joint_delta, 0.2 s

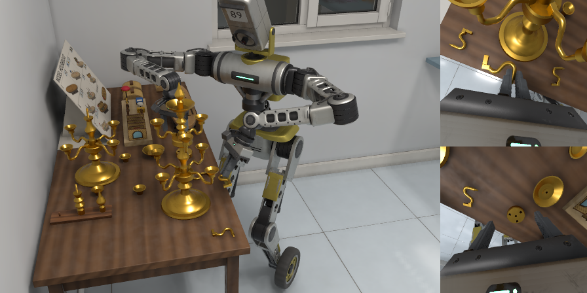R joints 97 61 -95 135 -84 90 72, 300 -202 922, -5 -1 -100, 3 -100 1, 85. L joints 100 47 -112 128 -118 55 56, 417 94 891, 41 -30 -86, -59 -81 0, 9. Torso joints 363. Base. Camera 1546 768 1743, -74 -45 -50, -52 85 -1

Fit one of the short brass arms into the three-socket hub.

R465495447509494477489500 L502500501501503501499491 T498 B500500500
